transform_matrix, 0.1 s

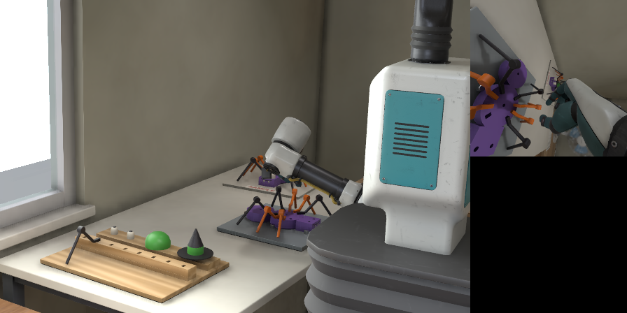R 430 -511 116, -24 -62 -74, 93 -38 1, 12, tips 15 28 124, 15 66 125, 6 44 74, -10 41 66, -21 39 60. Base. Camera -299 1294 663, 43 -87 -24, -89 -45 3
matrix: 0.289 0.926 -0.243 0.430 0.685 -0.378 -0.623 -0.511 -0.668 0.013 -0.744 0.116; gripper: 0.012; thumb: 0.015 0.028 0.124; index: 0.015 0.066 0.125; middle: 0.006 0.044 0.074; ring: -0.010 0.041 0.066; little: -0.021 0.039 0.060
base: 0.000 0.000 0.000

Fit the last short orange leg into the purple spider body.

matrix: 0.125 0.987 -0.100 0.428 0.739 -0.160 -0.655 -0.505 -0.662 0.008 -0.749 0.116; ring: -0.010 0.040 0.066
